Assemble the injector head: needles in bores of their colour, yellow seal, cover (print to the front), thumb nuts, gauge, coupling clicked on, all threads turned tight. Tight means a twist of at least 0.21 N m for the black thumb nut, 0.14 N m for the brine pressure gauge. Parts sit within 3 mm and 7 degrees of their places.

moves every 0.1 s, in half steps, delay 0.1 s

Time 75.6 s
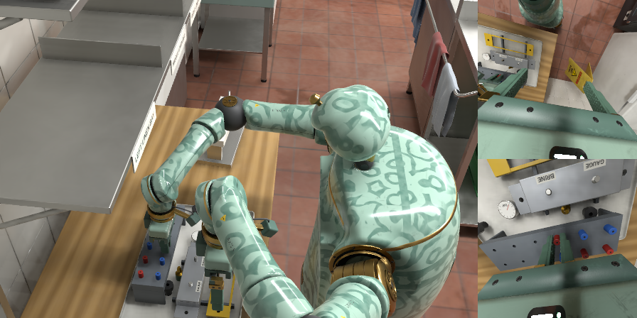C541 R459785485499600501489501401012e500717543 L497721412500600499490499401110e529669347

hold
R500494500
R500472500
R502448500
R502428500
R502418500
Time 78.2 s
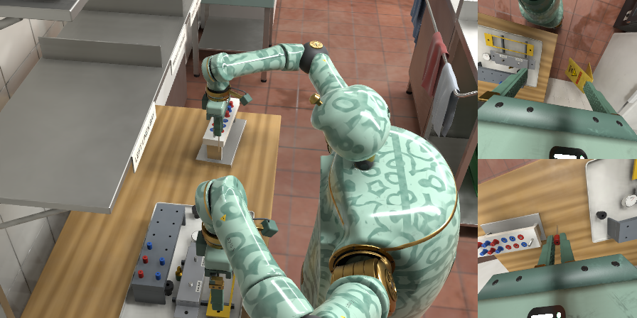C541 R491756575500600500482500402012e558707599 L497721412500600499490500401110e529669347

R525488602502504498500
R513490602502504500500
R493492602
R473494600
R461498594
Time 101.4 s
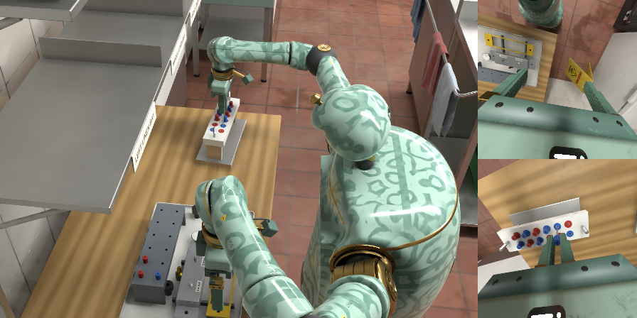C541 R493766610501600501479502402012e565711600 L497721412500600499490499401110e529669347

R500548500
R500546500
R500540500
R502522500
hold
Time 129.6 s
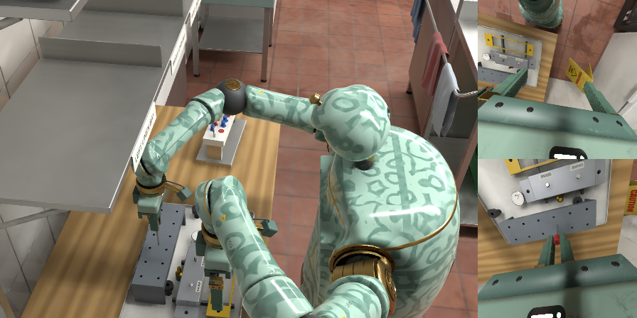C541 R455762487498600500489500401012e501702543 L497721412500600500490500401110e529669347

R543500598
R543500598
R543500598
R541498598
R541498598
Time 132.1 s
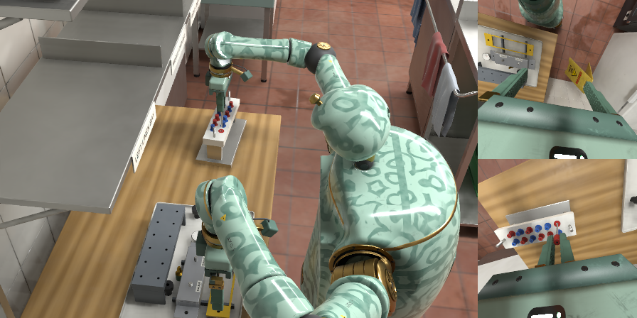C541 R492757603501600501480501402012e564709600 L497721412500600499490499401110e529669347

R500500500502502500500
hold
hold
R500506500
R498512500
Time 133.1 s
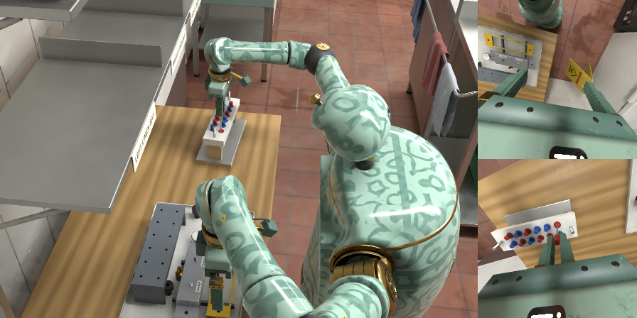C541 R491761603501600502479502402012e564710600 L497721412500600499490499401110e529669347

R502540500
R502544500502500502500
R500546500
R500544500
R500538500
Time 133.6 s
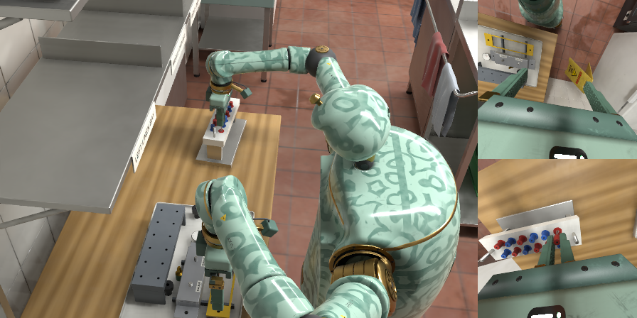C541 R492774603500600502479502402012e564712600 L497721412500600499490499401110e529669347

R500522500
R500506500500500500500
hold
hold
R502498500500500500510
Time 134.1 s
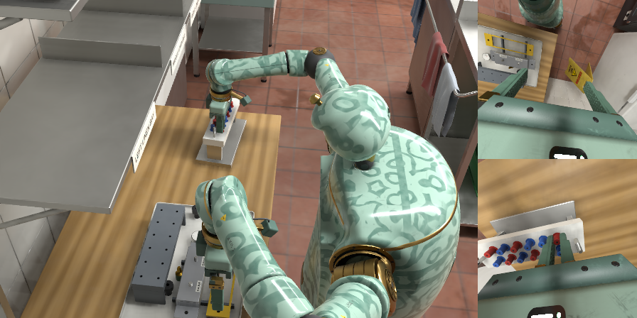C541 R492778603500600502479502402012e564713600 L497721412500600499490499401110e529669347

R502498500500500500506
hold
hold
R500484500
R500458498
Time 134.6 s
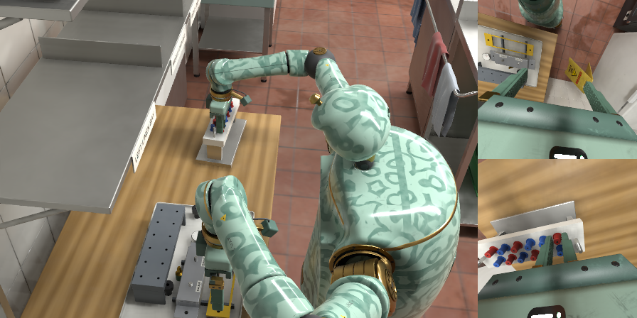C541 R492778603500600502479502402018e564713600 L497721412500600499490499401110e529669347

R496446478500500500503
R493452448
R489470422500492500506e482486498
R493492406500480498500e478488496
R501504406500472498504e478494496
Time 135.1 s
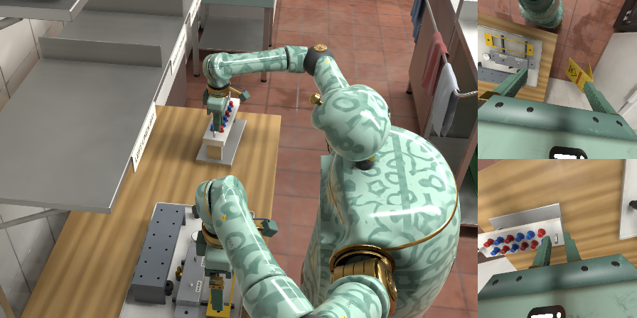C541 R489767590499600503483503401025e563710600 L497721412500600499490499401110e529669347

R507510416498466500500
R511510426498462500504
R513510432500460498500
R511510432500462500503
R511510432498462500500
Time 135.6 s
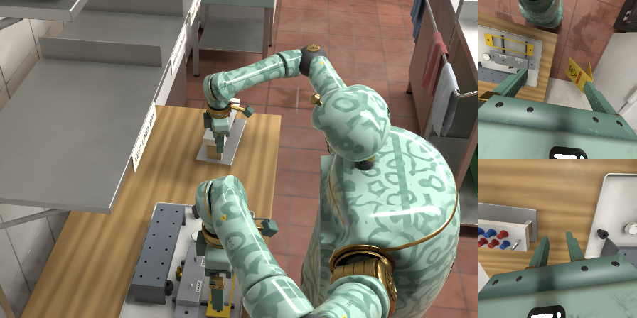C541 R491770567499600503521503402036e557710599 L497721412500600499490499401110e529669347

R511508432498462498504
R511508432500462498500
R511510432500462500504
R511510434500462500500
R511508434498462500503
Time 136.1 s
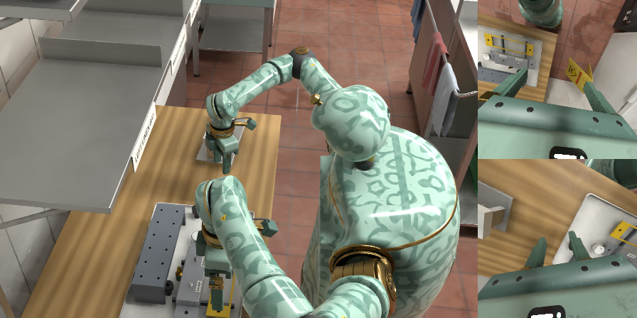C541 R494773548499600503554503416044e548711596 L497721412500600499490499401110e529669347

R511508432498462500500
R511510432500464500504e454496477
R511510434500464500500
R511508434500462498504
R511508434500462498500
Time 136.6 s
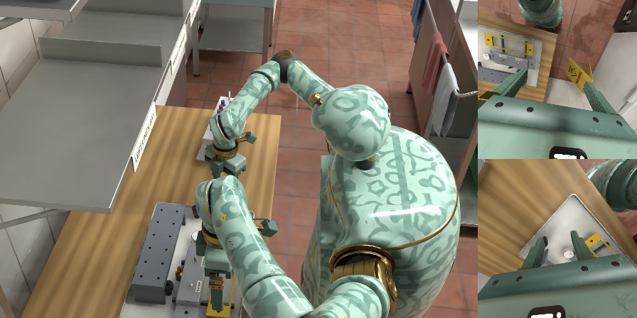C541 R496775531499600502578502438055e538710591 L497721412500600499490499401110e529668347

R511510432498462500503
R511510432498462500500
R511508432500462500504
R511510432500462500500
R509516424500466500500
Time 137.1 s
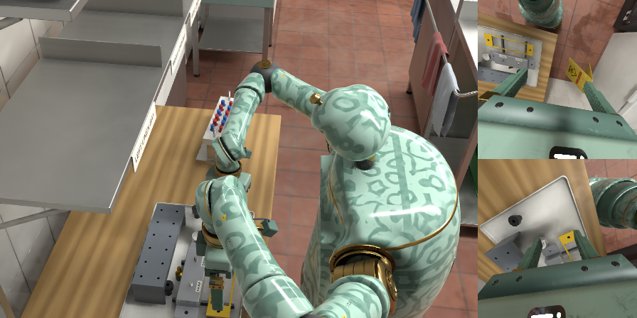C541 R499778510499600502596501474062e521713578 L497721412500600499490499401110e529669347

R505524410498472500500
R501528412498480500500
R497526430500490500500
R496518458500498500503
R498508482
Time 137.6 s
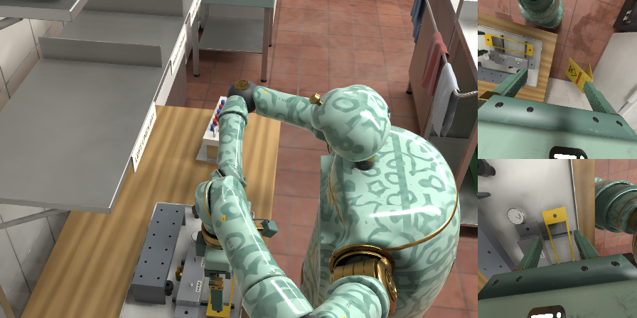C541 R499785491499600502599501490062e509717563 L497721412500600499490499401110e529669347

hold
hold
hold
hold
hold
R500512488
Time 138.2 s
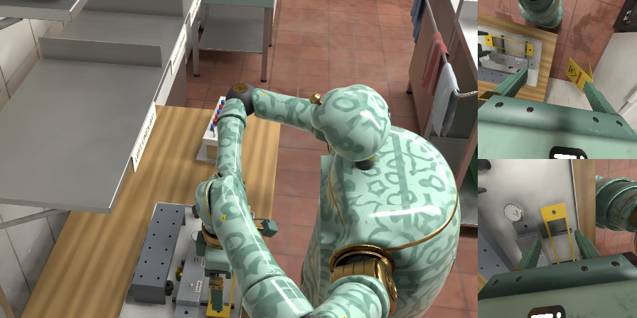C541 R498785490499600501599501489065e508718561 L497721412500600499490499401110e529669347

R496528472
R494538462498500502500
R496542462
R498542474
R498538486
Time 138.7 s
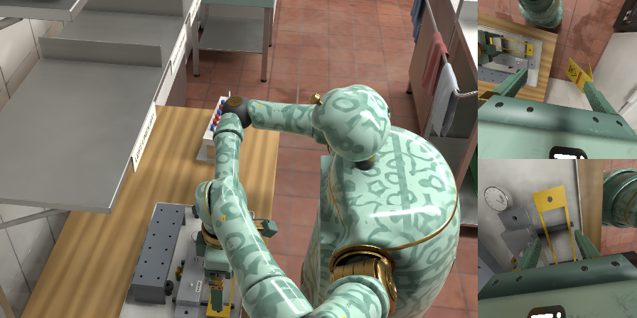C541 R497795482499600501599501489065e505726553 L497721412500600499490499401110e529669347

R500534494
R502530498
R500518500
hold
hold
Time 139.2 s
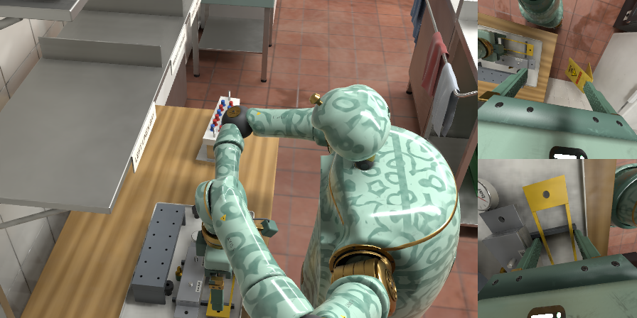C541 R497802481499600500599501489065e505730551 L497721412500600499490499401110e529669347

R500500502500500500483
hold
hold
hold
R502494500
R502472500
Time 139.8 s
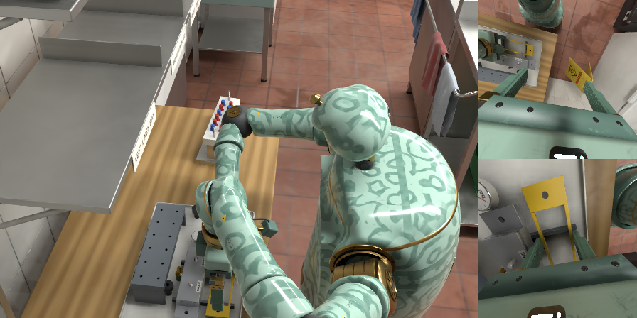C541 R497802481499600500599501489057e505730552 L497721412500600499490499401110e529669347

R500446502
R498430514
R496426532
R489442562e523464560
R483460588
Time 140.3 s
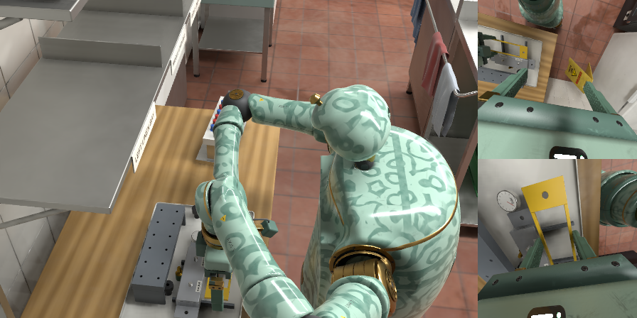C541 R496786486498600500599502489057e505720556 L497721412500600500490500401110e529669347

R479470602
R479472604
R481474604
R479472604
R479472604
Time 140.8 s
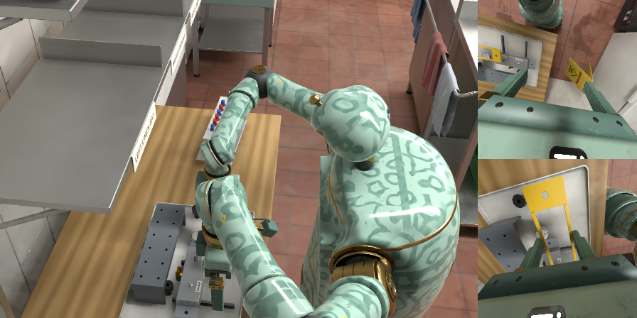C541 R490777517499600500599501489057e524714581 L497721412500600500490500401110e529669347

R479472604
R477472604500500502500
R477472604
R479472604
R481472604
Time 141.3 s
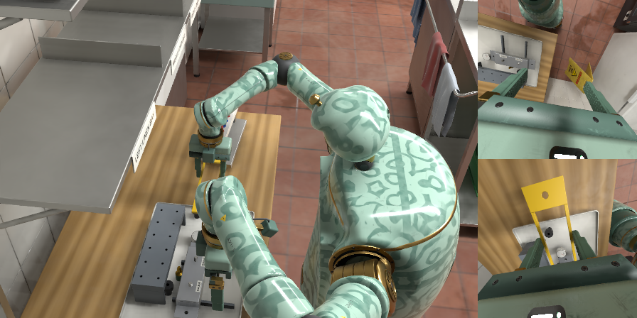C541 R484769546499600500599501489057e541712593 L497721412500600500490500401110e529669347

R483474604
R489478606502502500500
R497482608502504500500
R505488608
R511492608502504502500
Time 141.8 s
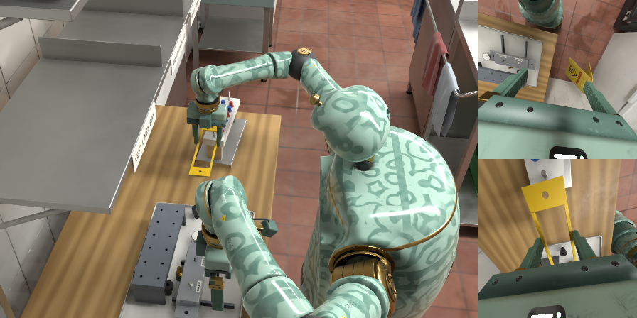C541 R483764575499600500599501487057e553712598 L497721412500600499490500401110e529669347

R517496608502506500500
R521498606502506500500
R521498606502504500500
R523500608502506500500
R521500606502506500500
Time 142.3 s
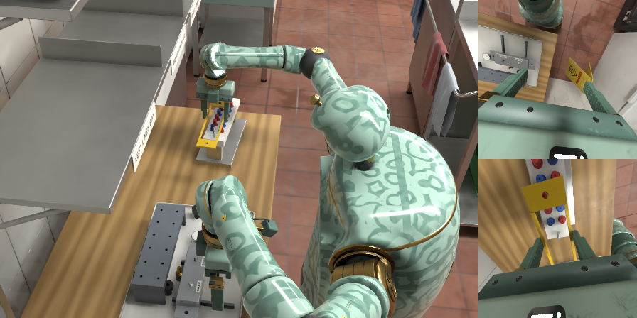C541 R488764602500600501599500483057e560712599 L497721412500600499490499401110e529669347

R521498604502506500500
R519500598
R513510572502502500500
R508520544502502500500
R502514520502502500500
